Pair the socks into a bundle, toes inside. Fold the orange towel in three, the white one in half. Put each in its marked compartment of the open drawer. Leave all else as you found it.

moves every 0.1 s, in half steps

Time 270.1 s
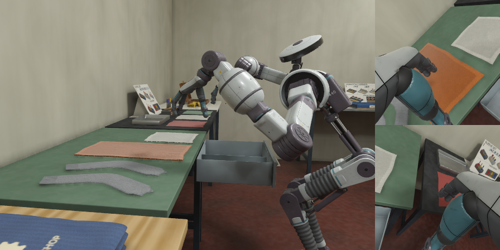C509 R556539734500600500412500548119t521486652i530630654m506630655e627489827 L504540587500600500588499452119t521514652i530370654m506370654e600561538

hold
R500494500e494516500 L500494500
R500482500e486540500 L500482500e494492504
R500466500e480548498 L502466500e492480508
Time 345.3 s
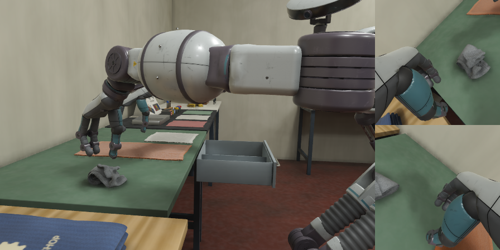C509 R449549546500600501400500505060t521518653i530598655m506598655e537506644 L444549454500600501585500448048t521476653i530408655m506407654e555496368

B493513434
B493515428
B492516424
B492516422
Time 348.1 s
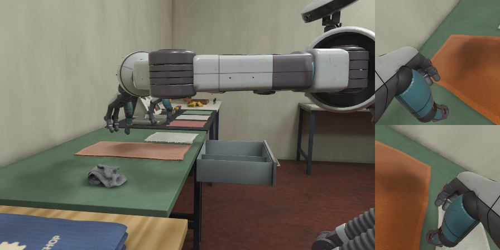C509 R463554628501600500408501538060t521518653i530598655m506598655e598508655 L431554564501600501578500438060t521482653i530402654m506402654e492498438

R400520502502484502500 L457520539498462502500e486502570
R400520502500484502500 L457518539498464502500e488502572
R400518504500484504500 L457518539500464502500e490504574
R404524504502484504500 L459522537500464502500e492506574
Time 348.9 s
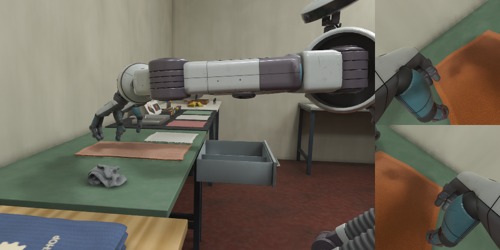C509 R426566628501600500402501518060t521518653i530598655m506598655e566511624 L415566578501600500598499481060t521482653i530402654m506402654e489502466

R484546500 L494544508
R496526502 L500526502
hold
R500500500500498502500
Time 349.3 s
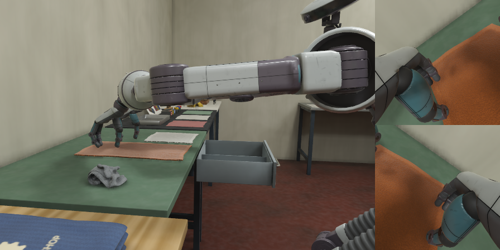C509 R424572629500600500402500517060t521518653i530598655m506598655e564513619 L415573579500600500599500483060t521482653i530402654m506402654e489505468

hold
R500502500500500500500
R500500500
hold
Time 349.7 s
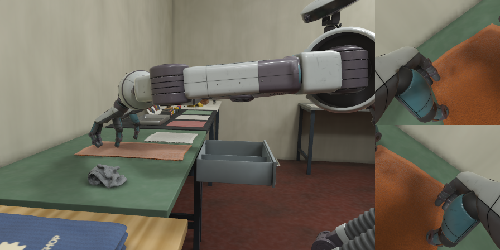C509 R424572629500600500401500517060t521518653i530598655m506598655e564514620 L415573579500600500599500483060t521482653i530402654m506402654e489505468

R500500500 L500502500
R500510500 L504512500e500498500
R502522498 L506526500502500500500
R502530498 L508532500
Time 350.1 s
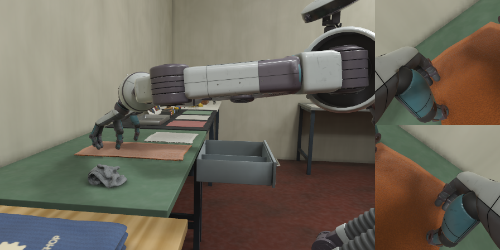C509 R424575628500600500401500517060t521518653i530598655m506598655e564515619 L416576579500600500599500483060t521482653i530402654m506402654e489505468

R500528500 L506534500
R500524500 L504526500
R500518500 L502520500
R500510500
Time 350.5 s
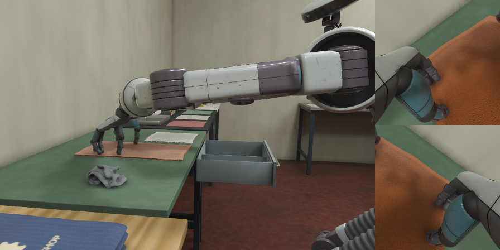C509 R424579628500600500401500517060t521518653i530598655m506598654e564517618 L416581579500600501599500483060t521482653i530402654m506402654e489509468

hold
L500504500
Ri500501500
R502506502t500502500i500498500m500498500 Lt500498500i500502500m500502500
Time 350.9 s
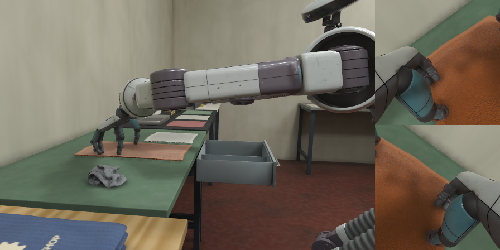C509 R424579628500600500401500517060t521518653i530598655m506598654e564517618 L416581579500600501599500483060t521482653i530402654m506402654e489509468

R504506500t500505500i500495500m500495500 L502504500t500494500i500505500m500505500
R506504500t500505500 L504504500
R506504500t500505500i500495500m500495500 L506504500i500505500m500505500
R506504500t500504500i500495500m500495500 L506504498t500496500i500505500m500505500
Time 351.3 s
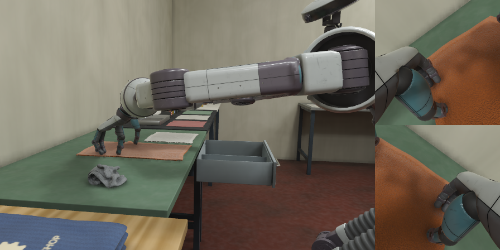C509 R425579628500600500401500517049t521522653i530592655m506592654e565518620 L417581579500600501599500483049t521477653i530408655m506408654e489509468

R506504500t500504500i500495500m500495500 L506504498i500505500
R506504500t500504500i500494500m500495500 L504504498t500497500i500505500m500504500
R508504500t500504500i500494500m500495500 L504504498t500497500i500505500m500504500
R508504500t500504500i500494500m500495500e508496512 L506504498t500497500i500505500m500504500
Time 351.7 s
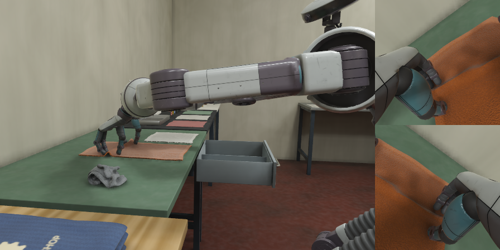C509 R427579628500600500401500517038t522527653i530586655m506586654e567518622 L419581578500600501599500483039t521472653i530414655m506413654e489509467

R506504500t500504500i500494500m500495500 L506504498t500497500i500505500m500504500
R506504500t500504500i500494500m500495500 L506504498t500497500i500505500m500504500
R506506500t500504500i500494500m500495500 L506506498t500497500i500505500m500504500
R508504500t500505500i500494500m500495500 L506504498t500497501i500505500m500504501
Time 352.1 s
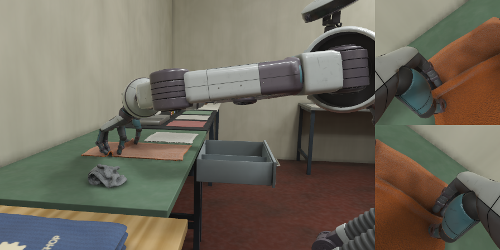C509 R428579628500600500401500517027t522532653i530579655m506580654e568518624 L420581578500600501599500483028t521468653i530420655m506418654e489509466

R508504500t500505500i500494500m500495500 L504504498t500497501i500505500m500504501
R506504500t500505500i500493500m500495500 L504504500t500497500i500506500m500505500
R506504500t500505500i500493499m500496500 L506506500t500495500i500506500m500506500
R506504498t500505500i500493499m500495500 L506506498t500495500i500506500m500505500
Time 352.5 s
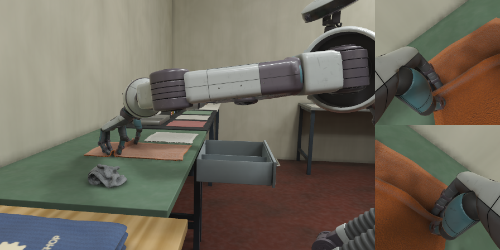C509 R429579627500600500401500517013t522538653i530570655m506574654e570518626 L421581578500600501599500483017t521463653i530426655m506424655e489509465

R506504500t500505500i500494500m500496500 L506504498t500496500i500506500m500505500
R506504500t500505500i500495500m500496500 L506506498t500495500i500506500m500505500
R506504500t500505500i500494500m500496500 L506506498t500495500i500507500m500505500
R506504500t500506500i500493499m500496500 Lt500496500i500507499m500505500e498492500
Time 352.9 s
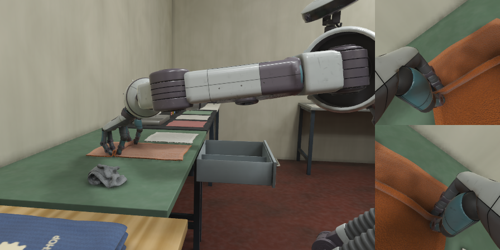C509 R431579627500600500401500517005t522542654i530566656m506568654e571518627 L423581578500600501599500483005t522457653i530432656m506430655e489509464

R506504500t500507499m500495500 L506506500t500495500i500508499m500505500
R506504500t500503499i500497499m500495500 L506506500t500494500i500504499m500505500
Rm500495500 Lt500499500m500506500
Rt500506499i500495499m500499500 Lm500507499
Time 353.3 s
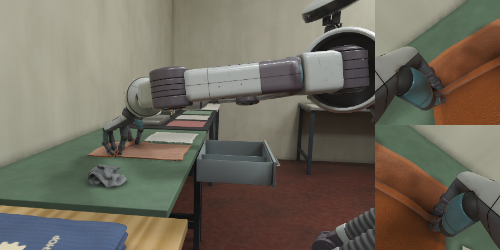C509 R432579627500600500401500517003t522540654i530564655m506564655e572519629 L423580578500600501599500483003t522458654i530433656m506434656e489508464

Rt501518495i499488496m500497498 Lt501484495i499512496m500505497
R500502502t502530490i499480492m500493496 L502504500t502471490i499520492m501508495
R508490500t504538484i498474488m501490494 L508492498t504462484i499526488m501511493
R516476498 L516478496
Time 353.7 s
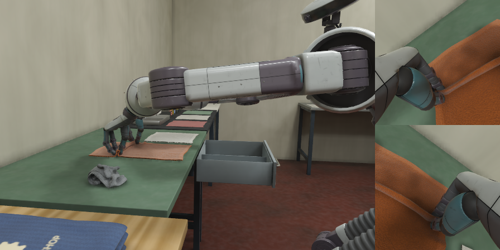C509 R433578627500600500401500517001t521543654i528564655m506563654e573519630 L425580577500600500599500483000t522455654i530435656m506435655e489508464

R524458497m501491495 L524460495
R530448495e527476537 L530446495t504465485
R528452497e525476533 L526452495
R520464496e520480522 L520466496
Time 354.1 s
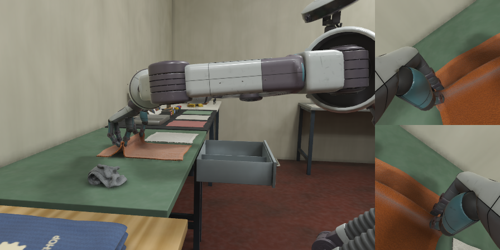C509 R438568626500600501401500517000t523543654i531564655m506562653e578515637 L430570576499600501599501483000t521455654i529435656m506435655e489504460

R508484498e510490510 L510484498
R502496500e502498502
hold
R500500500
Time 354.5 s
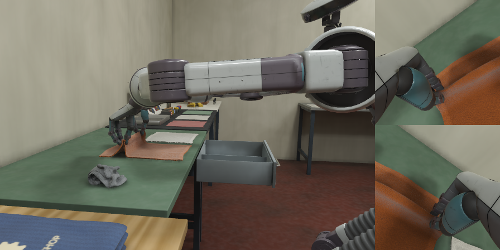C509 R439567626500600500401500517000t523543654i531564655m506562653e579514638 L431569576500600501599500483000t521455654i529435656m506435655e489503459

hold
R502496500 L502498498
R516486496 L516486496
R536470493 L536470493
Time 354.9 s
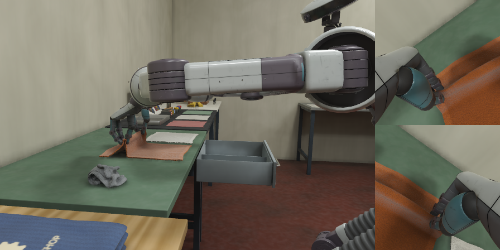C509 R441566625500600500401500517000t523543654i531564655m506562653e580513639 L433567576500600501599500483000t521455654i529435656m506435655e489502458

R558452491 L558452491
R572440488 L574442490e501472474
R578438486498500500500e561474553 L580440488e501468476
R580444486e561474551 L580446486498500498500e502470478
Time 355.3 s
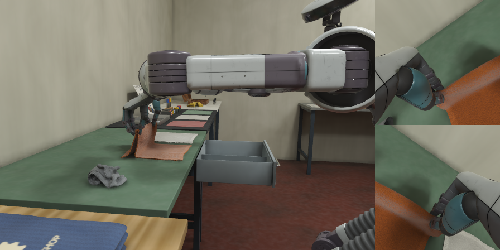C509 R456554623499600500402499517000t523543654i531564655m506562653e592510650 L448556573499600501599501483000t521455654i529435656m506435655e489497453

R580466486e563484545 L582466486e500482480
R582492484e561500541 L580490486e504494482
R574518486e557512533 L574518488e502508488
R566536487e551520527 L566538489e502516492
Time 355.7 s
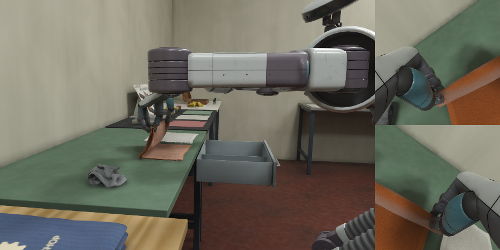C509 R472553620499600500402499517000t523543654i531564655m506562653e605509659 L464555570499600501599501483000t521455654i529435656m506435655e490496449

R558550489e546524521 L558550489e502522496
R554552491e544524519 L554552491e502522496
R552554489e542524517 L552552491e502524498
R554552489 L552554491e502528502
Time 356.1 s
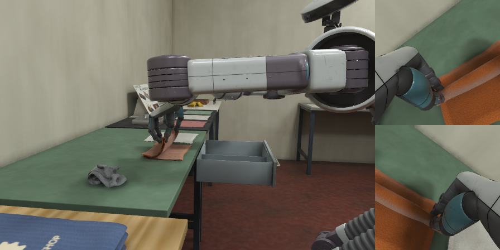C509 R484564618500600500401500517000t523543654i531564655m506562653e614514663 L476566568500600501599500483000t521455654i529435656m506435655e490501448

R554552491 L552552491e502526502
R550550491 L552550491e502524502
R546548491 L546546491e502524504
R536536493 L538536493e502520504
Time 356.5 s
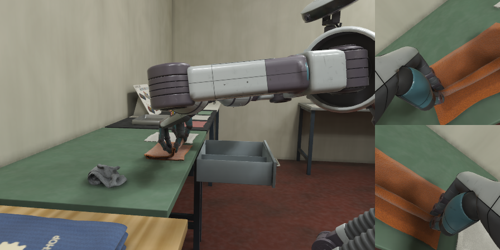C509 R494574616500600500402500517000t523543654i531564655m506562653e623519666 L486575567500600501599500483000t521455654i529435656m506435655e490506448

R522522494 L522522496e500508502
R508506498 Le500502502
hold
hold
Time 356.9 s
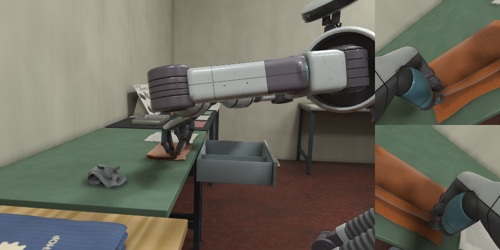C509 R496575616500600500401500517000t523543654i531564655m506562653e625520666 L488577566500600501599500483000t521455654i529435656m506435655e490507448

hold
R512498498t503536485i497475489 L512498498i500525489m501510494
R524496497t501523491i498489495m500503499 L524496495t503479492i501512495m500500498
R528496495t499495498i499516501m500518501 L528496495t501506499i501487501m500487500
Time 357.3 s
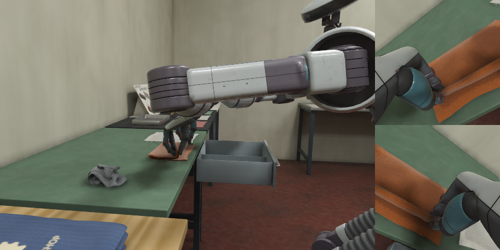C509 R499575616500600500402500517001t522542654i530564655m506564653e627520667 L491577566500600501599500483001t521455653i530434656m506433654e490507448

R524496495t498476500i499532500m500533502 L524496497t500525500i500475500m500474500
R516498496t500471500i500531499m500528501 L518498498t500530500i499472499m500476500
R510500498t500479500i500519498m500518500 L512500498t500522500i500480498m500483500
Rt500493499i500508499 Lt500508500i500489499m500490500
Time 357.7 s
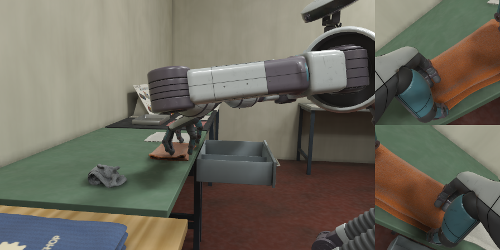C509 R502575615500600500401500517059t521517653i530596655m506597654e630520668 L494576565500600501599500483056t521482653i530405654m506406654e490508449

R502496500t500500499 L500496500t500501500
R500478500t500501500 L500476502i500498500
R498458506 L500452506e496470504
R495440526 L495434526
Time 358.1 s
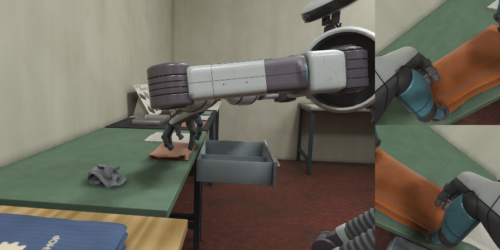C509 R502569616500600500401500517060t521518653i530598655m506598654e630518668 L494570566500600501599500483060t521483653i530402654m506402655e490506449

R491436550e510462510 L491430552
R486456582e518470510 L484452582
R482480604500500502500e520482508 L480478604500500502500
R479498616e520494506 L477496614
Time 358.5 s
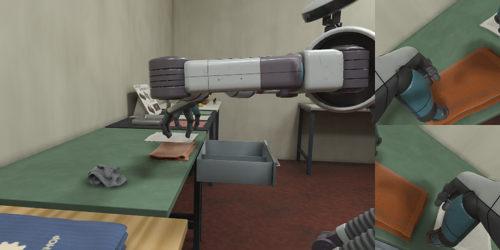C509 R499561633500600500401500517060t521518653i530598655m506598654e633512670 L491561584500600500599500483060t521482653i530402654m506402655e489501463

R477500616e514496504 L477498618
R479500614e512492504 L477498616
R481500614502502502500 L477500614502500504500
R481498614 L477500614e520500606
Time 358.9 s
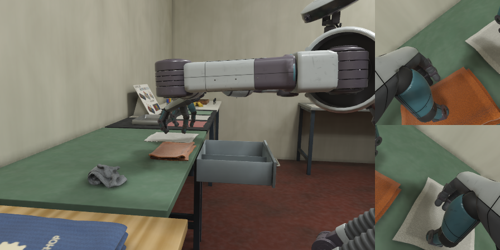C509 R494561657499600500402499517060t521518653i530598655m506598654e635511671 L486561607499600500599501483060t521482653i530402654m506402655e490501486

R479500614502500504500 L477500616e524496603
R479502614 L477498618e530498603
R481504614 L477502616502502504500e536504605
R480502610 L478504612e540504601
